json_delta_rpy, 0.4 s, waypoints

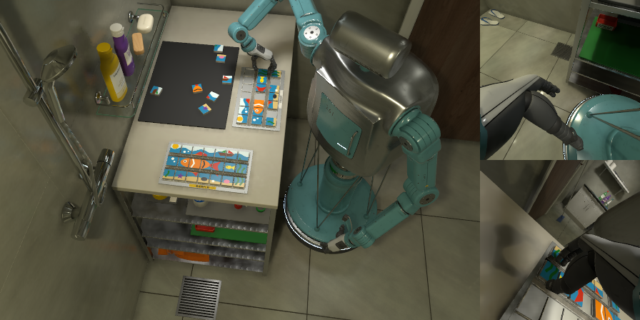R 101 -483 844, 0 0 -100, -73 69 0, 43, tips 14 17 125, 21 74 126, 4 75 125. L 213 190 472, -42 -52 -75, -87 -3 50, 96, tips 15 12 123, 21 -106 124, 4 -106 125. Base. Camera 954 572 2219, -31 -44 -84, -82 57 0

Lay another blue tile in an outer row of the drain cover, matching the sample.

{"right": {"position": {"x": 31.9, "y": -1.8, "z": 21.5}, "rotation": {"roll": 0.0, "pitch": 0.1, "yaw": -16.3}, "grip": 0.47, "thumb": {"thumb_x": 0.1, "thumb_y": -0.6, "thumb_z": 0.0}, "index": {"index_x": 0.0, "index_y": 2.4, "index_z": -0.1}, "middle": {"middle_x": 0.0, "middle_y": 1.7, "middle_z": 0.0}}, "left": {"position": {"x": -0.1, "y": 0.1, "z": 0.0}}, "base": {"forward": -0.1, "left": -0.1, "turn_left": 0.0}}
